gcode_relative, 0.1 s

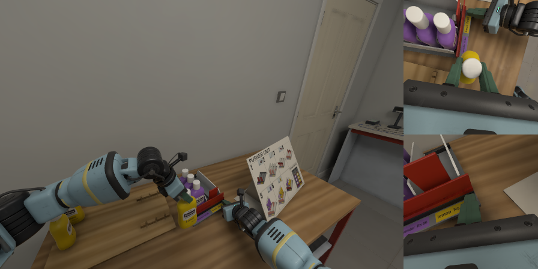R 718 51 826, 72 51 -46, 57 -82 -2, 0. L 553 183 999, 37 -36 -86, -69 -72 0, 31. Base. Head 15 22. Camera 171 24 1410, 89 24 -38, 26 -97 0

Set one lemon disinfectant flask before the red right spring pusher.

T2 G91 G1 X14.7 Y-17.3 Z3.8 A0.1 B0.1 C0.4 S0.3
